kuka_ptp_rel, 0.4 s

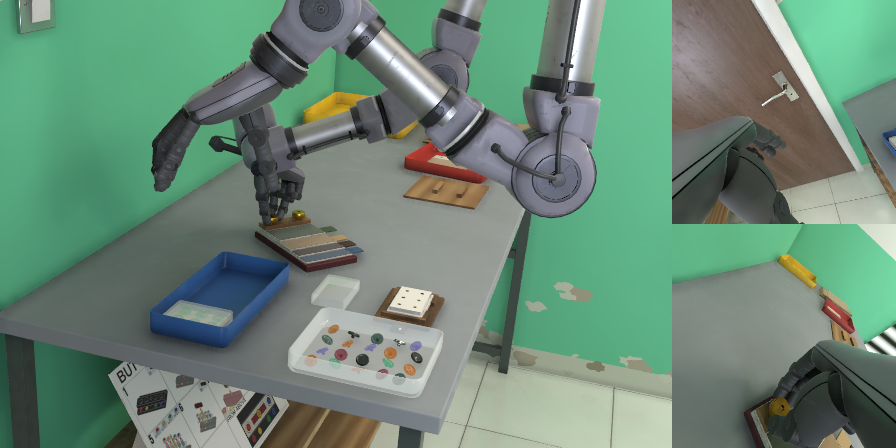R joints 9 -5 60 -38 -88 123, 388 -330 48, 0 0 -100, -40 -92 0, 17, tips 15 31 124, 22 62 126, 5 62 125, -12 43 56, -28 40 51. L joints -4 7 133 5 -91 5, 415 289 318, 0 0 -100, -100 0 0, 96, tips 15 12 123, 26 -105 124, 5 -106 125, -16 -106 122, -40 -102 103. Torso joints 742. Base. Camera 308 1234 626, -3 -94 -35, -100 0 6

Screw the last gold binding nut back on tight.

R: GRIP(21.5)
R: SET_thumb({thumb_x -4.4, thumb_y -21.5, thumb_z 6.3})
R: SET_index({index_x 1.1, index_y 13.9, index_z 3.9})
R: SET_middle({middle_x 0.0, middle_y 8.5, middle_z 3.2})
